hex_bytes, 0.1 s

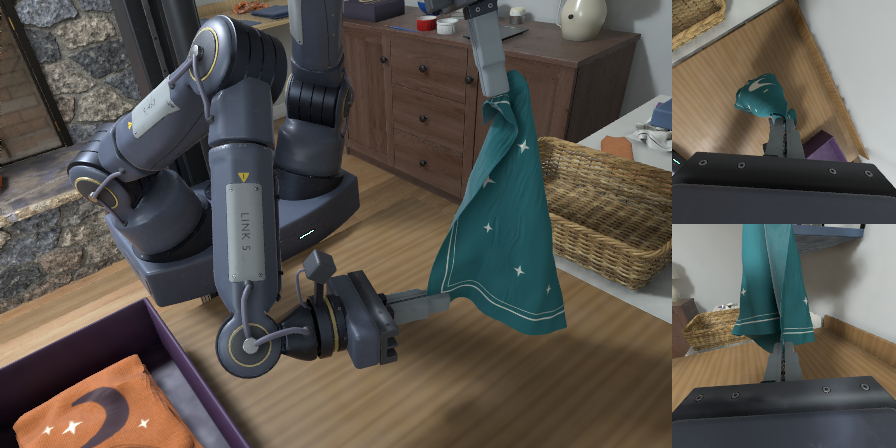R 79 407 431, 95 10 30, 30 -4 -95, 2. L 136 163 467, 20 95 -26, -2 -26 -97, 2. Base. Camera 558, -6 55 83, 100 10 0

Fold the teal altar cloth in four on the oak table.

80D7E67A88097AD7E7FFF8107B97FE80A7FA892FB2800800800
